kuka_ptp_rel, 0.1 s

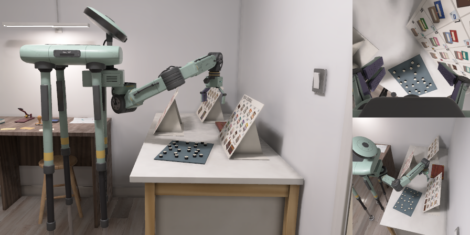R joints 50 112 -75 92 114 -103 7, 721 3 225, 0 0 -100, 65 -76 0, 120. Torso joints 610. Base. Camera 300 -1664 462, 12 97 -19, 99 -12 1

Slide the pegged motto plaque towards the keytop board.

PTP_REL {A1 0.07, A2 0.02, A3 0.06, A4 0.06, A5 0.03, A6 0.00, A7 0.02}
SET_base({forward 8.6, left 12.2, turn_left -0.79})
